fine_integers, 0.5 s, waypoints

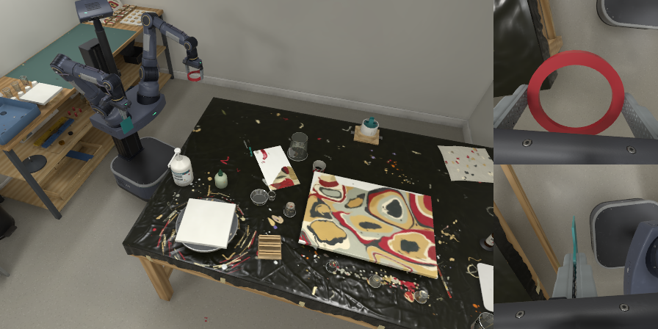R 331 -272 267, 0 0 -100, -100 3 0, 2. L 356 331 213, 0 0 -100, -100 0 0, 105. Base. Camera 1676 -1141 1441, -36 57 -74, 85 52 -1
33057,-27191,26666,21921,-22504,31,169,35648,33148,21291,-22240,22162,43,10497,0,0,0

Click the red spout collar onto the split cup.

33114,-27217,26647,21918,-22499,27,0,35700,33123,21287,-22242,22161,43,9524,-3784,15617,-1437
